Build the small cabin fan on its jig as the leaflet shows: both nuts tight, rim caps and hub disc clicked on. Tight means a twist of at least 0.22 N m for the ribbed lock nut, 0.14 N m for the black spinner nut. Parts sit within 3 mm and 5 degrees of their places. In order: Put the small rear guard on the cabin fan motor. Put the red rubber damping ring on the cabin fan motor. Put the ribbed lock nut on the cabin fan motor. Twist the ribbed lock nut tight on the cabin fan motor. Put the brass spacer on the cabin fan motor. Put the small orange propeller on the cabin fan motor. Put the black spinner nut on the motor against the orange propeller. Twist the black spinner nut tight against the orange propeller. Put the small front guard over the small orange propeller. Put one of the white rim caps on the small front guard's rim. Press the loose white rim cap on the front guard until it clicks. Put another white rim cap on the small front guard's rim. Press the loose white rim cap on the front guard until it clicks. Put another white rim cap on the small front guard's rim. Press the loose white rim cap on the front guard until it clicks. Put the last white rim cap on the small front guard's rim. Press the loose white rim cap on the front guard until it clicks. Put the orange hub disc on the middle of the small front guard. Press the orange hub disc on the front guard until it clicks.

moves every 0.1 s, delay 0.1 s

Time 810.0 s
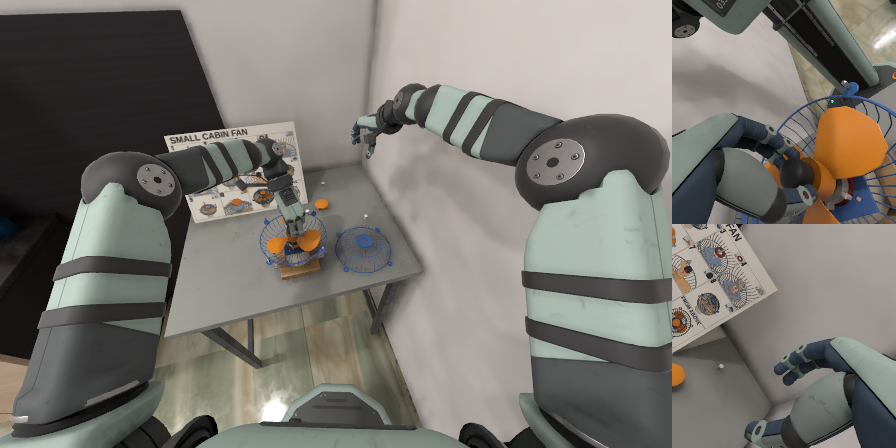C549 R518579391491598520454478586048t513508605i520569605m505569605r491534555e555529291 L470613347501600500444501583024t514482604i520445605m505446604r491464547e438544302

Lt499501500i500497500m500497500
Lt500502500i500497500m500497500
hold
Lt500501500
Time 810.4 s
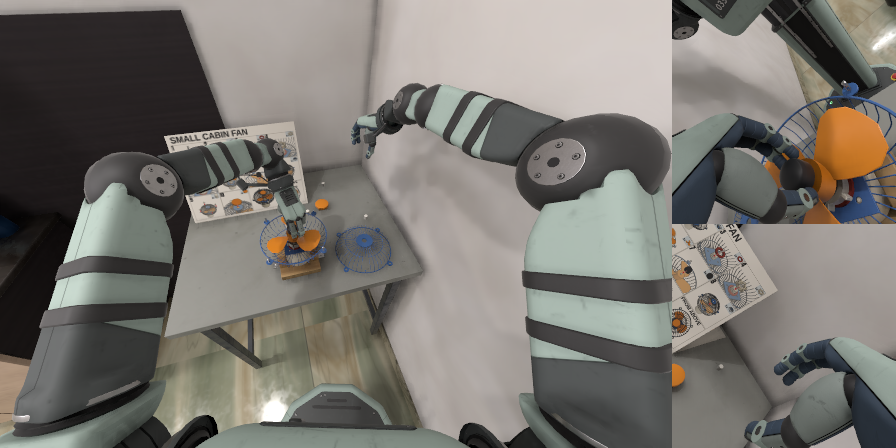C549 R518579391491598520454478586048t513508605i520569605m505569605r491534555e555529292 L470613347500600500444501583029t514484604i520443605m505443604r491464547e439544302

L501499498
hold
Lt500499500
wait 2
L499499499501488500500
L498498499501474500500
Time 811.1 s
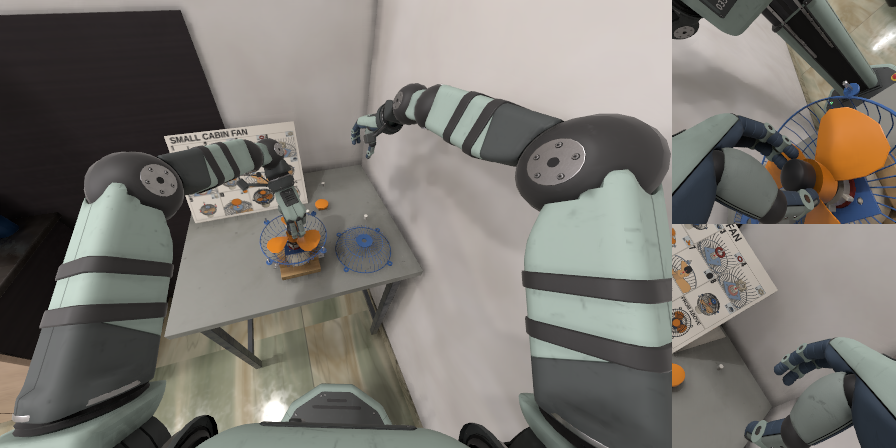C549 R518579391491598520454478586048t513508605i520569605m505569605r491534555e555529291 L470613347500600500442500582030t514485604i520442605m505442604r491464547e437543302

L498498499500459500500
L498499499500447499500i500498500m500498500r500501502
L499499499501442499500e450493477
L500498500501441500500t499499500i500498500r500501504
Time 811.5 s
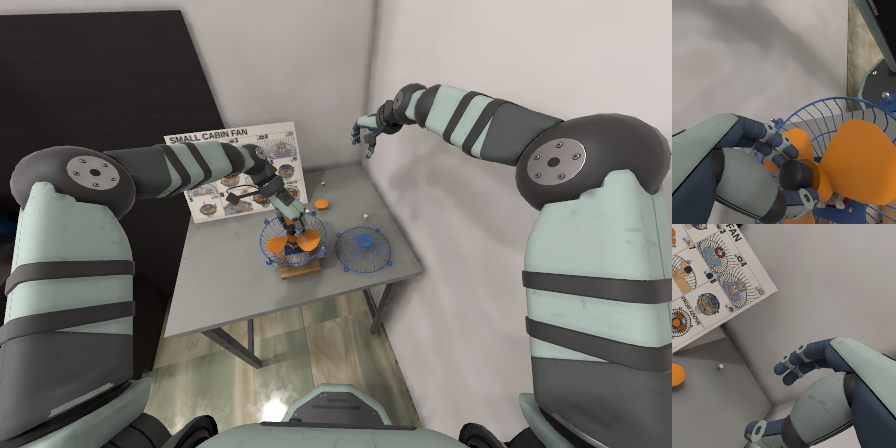C549 R518579391491598520454478586048t513508605i520569605m505569605r491534555e555529291 L470613347501600500405501530030t514484604i520441605m505441604r491465548e419538294

L500498500501441500500t499498500m500498500r500501505
L501498500501441499500i500499500
L500499500501441499500r501501504e489493488
L500499500501442500500m500500501
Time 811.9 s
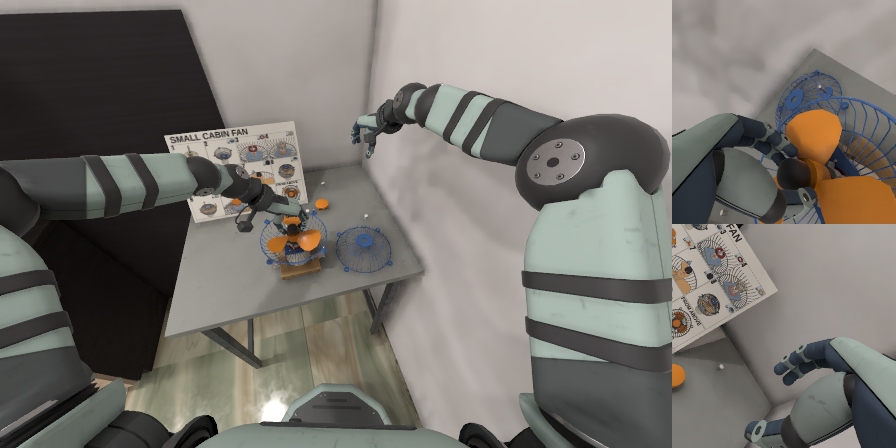C549 R519579391491598520454478586048t513508605i520569605m505569605r491534555e555529292 L470613347500600500410500457030t513483604i520440605m505439604r491466553e409535287

L500499500501443500500
L501499500501444500500r500500501
L502499500501444500500
L502499500501445500500m500501500
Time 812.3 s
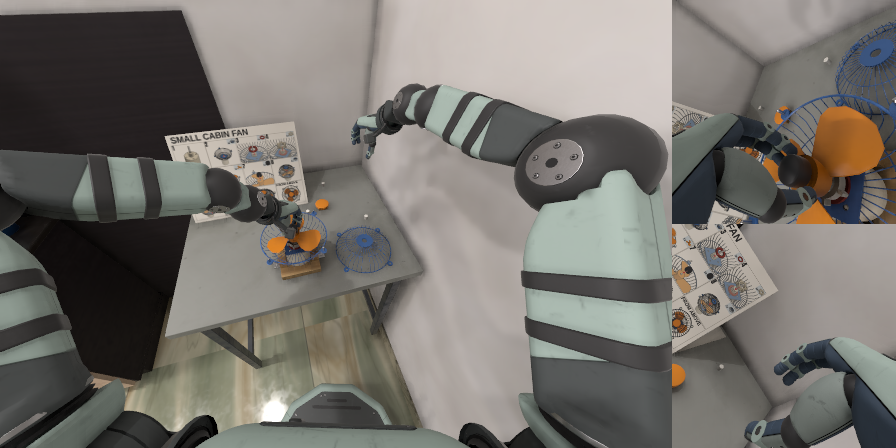C549 R519579391491598520454478586048t513508605i520569605m505569605r491534555e555529292 L470614348500600500472500404030t513482604i520439605m505439605r492466555e417529286

L502499501501453500500t499496500i499504500m500505500
L501499500501464500500m500505500e543504511
L500500499500487500500t500496500m500505500
L500500499500513500500t501500500i500499500m500501499
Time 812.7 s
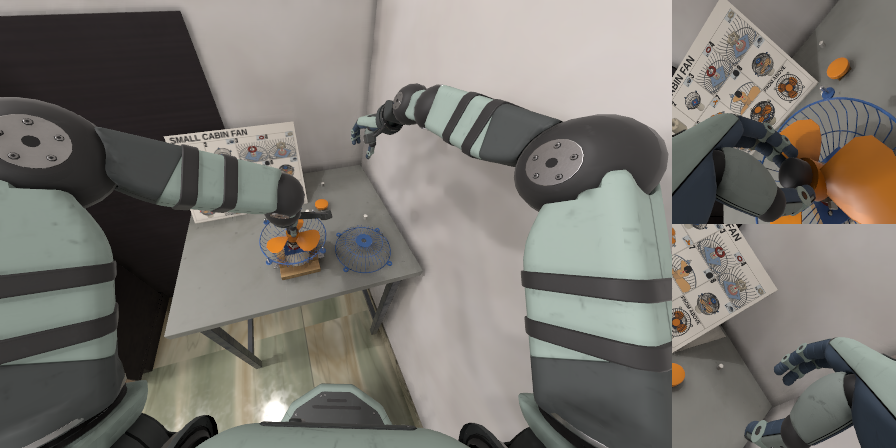C549 R518579391491598520454478586048t513508605i520569605m505569605r491534555e555529292 L469613348500600501539501408025t512480604i520442605m505443606r492466555e439526291

L499499498500535500500t501496499i500501500m500503499r500500499
L499499498500548500500t500490498i500503499m500505498r500500498
L499499498499554500500
L501499499500556500500t499496499i500502500m500503499r500500497e445522490
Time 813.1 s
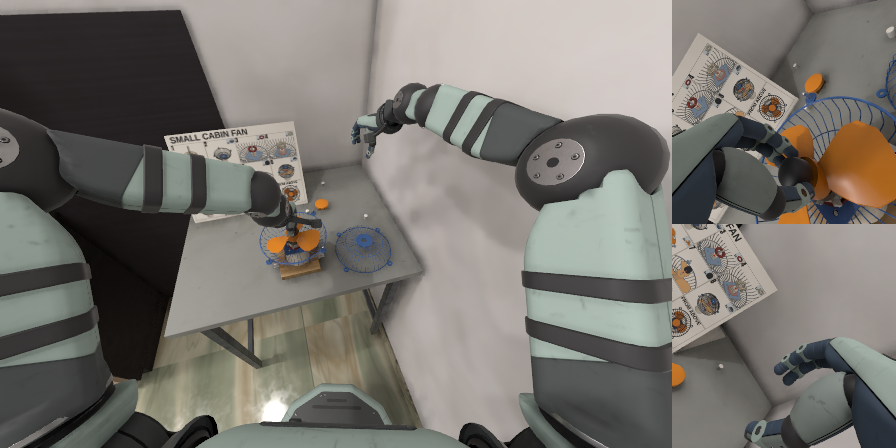C549 R518579391491598520454478586048t513508605i520569605m505569605r491534555e555529292 L470613348500600501500501400022t514478604i520443605m505443605r492466554e426526288

L501500499500557500500t499495499i499503500m500504499
L501500499500558501500r500500498
L502500498500559501500t499492498i500504499m500506498r500500498
L502500498500560500500t499491498i500504499r500500498
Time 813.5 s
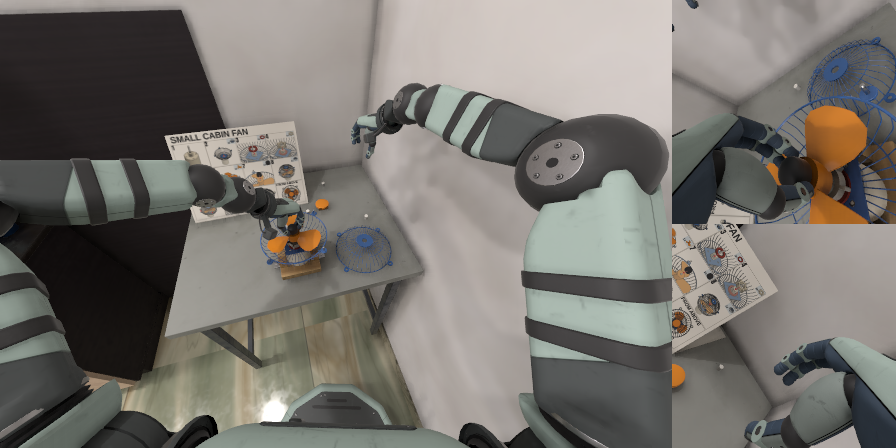C549 R519579391491598520454478586048t513508605i520569605m505569605r491534555e556529292 L470613348500600500426500433021t513478604i520443605m505444605r492466552e409534285

L502500498500560500500t499489497i500504499r500500498
L502500498500560500500t499488497i499504499m500506498r500500498
L502499497500560501500r500499498
L502499497500560501500
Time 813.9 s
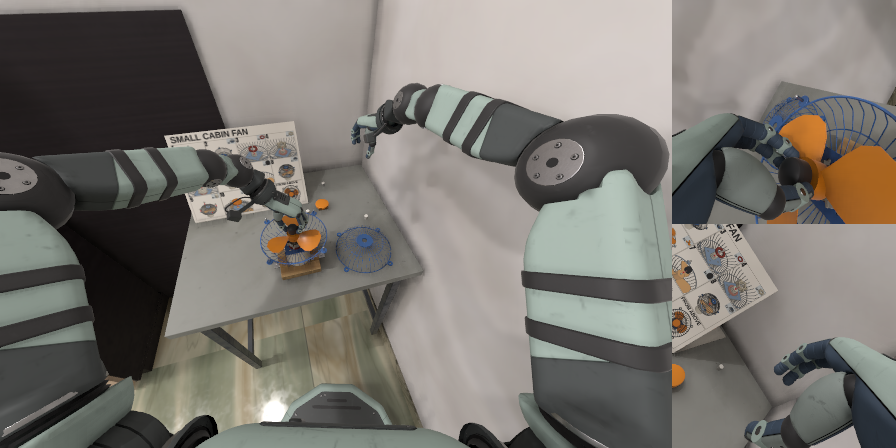C549 R519579391491598520454478586048t513508605i520569605m505569605r491534555e556529292 L470613348501600501401501514021t513478604i520444605m505445605r492466549e418538293

L502499497499552501500t500494499i500502500m500503500
L502499497499540501500t501500500i501500500m500499500r500501501
L502499497500517501500i500499500
L502500497500491501500t499500500
